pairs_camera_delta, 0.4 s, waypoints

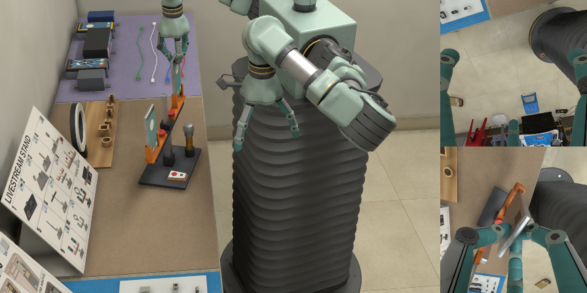R -135 -266 1794, 1 79 62, 98 12 -17, 3, tips 0 -12 145, 5 7 143, -5 6 143. L 93 -39 1370, 1 81 59, -34 -55 76, 142, tips 0 82 147, 71 -41 147, -71 -41 147. Base. Camera 1959, -1 -81 -59

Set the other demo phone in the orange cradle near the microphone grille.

R: position x=+1 y=+13 z=+16 rotation rx=-1.4 ry=+0.4 rz=+0.2 grip=+26 thumb thumb_x=+0 thumb_y=+28 thumb_z=-20 index index_x=-27 index_y=-19 index_z=-27 middle middle_x=+28 middle_y=-19 middle_z=-28 | L: position x=+0 y=-1 z=+1 rotation rx=-0.1 ry=+0.0 rz=+0.0 | base forward=+0 left=+0 turn_left=+0.0
